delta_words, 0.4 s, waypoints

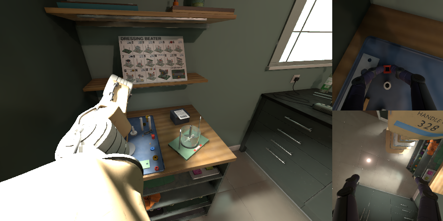R 309 143 -153, 0 100 0, -49 0 87, 126, tips 0 -74 146, 0 74 147. L -364 546 714, -27 88 39, 82 0 57, 12, tips 0 14 145, 0 -15 146. Base. Head 61 31. Camera 569, 0 52 85, 100 0 0

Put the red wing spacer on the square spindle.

R right 1 tipaway 0i500500500 L right 82 up 78 near 41 cw 15 close 12t500488495i500519492 B500500500 E500499
